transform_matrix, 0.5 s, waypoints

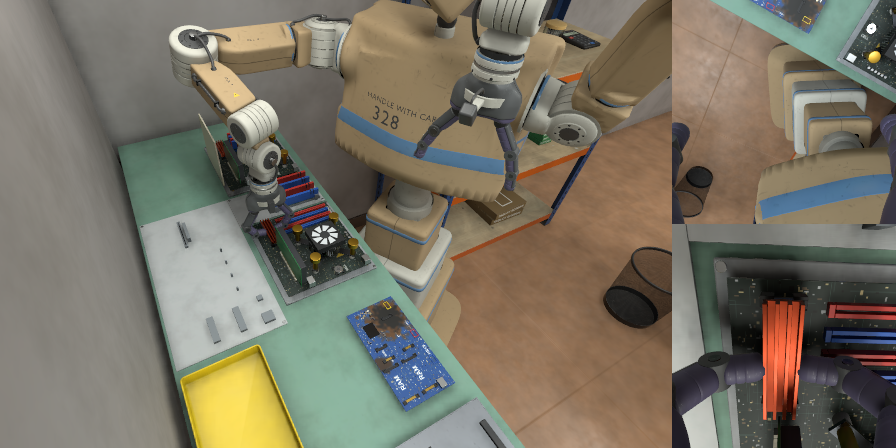R 326 -233 15, -1 1 -100, -86 50 2, 16, tips 0 -18 129, 0 15 130. L 279 153 352, 0 0 -100, 0 -100 0, 126, tips 0 75 146, 0 -74 147. Base. Camera 818 237 719, -61 -35 -71, -53 85 3
right matrix: -0.502 -0.865 -0.013 0.326 -0.865 0.502 0.010 -0.233 -0.002 0.016 -1.000 0.015; gripper: 0.016; thumb: 0.000 -0.018 0.129; index: 0.000 0.015 0.130
left matrix: 1.000 -0.001 -0.001 0.279 -0.001 -1.000 0.002 0.153 -0.001 -0.002 -1.000 0.352; gripper: 0.126; thumb: 0.000 0.075 0.146; index: 0.000 -0.074 0.147
base: 0.000 0.000 0.000

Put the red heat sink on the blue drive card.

right matrix: -0.502 -0.865 -0.014 0.326 -0.865 0.502 0.010 -0.232 -0.002 0.017 -1.000 0.002; gripper: 0.001; thumb: 0.000 0.006 0.112; index: 0.000 -0.021 0.099
left matrix: 1.000 -0.001 -0.001 0.278 -0.001 -1.000 0.002 0.154 -0.001 -0.002 -1.000 0.352
